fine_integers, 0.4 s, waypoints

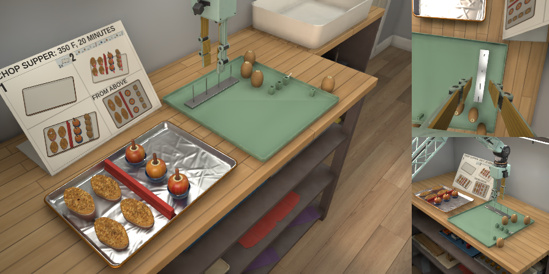R 964 27 127, -1 1 -100, 100 -1 -1, 54. Camera 211 810 728, 54 -53 -65, -71 -71 -1
96376,2743,12687,-22176,-22051,54,5390

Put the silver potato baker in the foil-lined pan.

96660,2790,3322,-22183,-22242,-66,5390
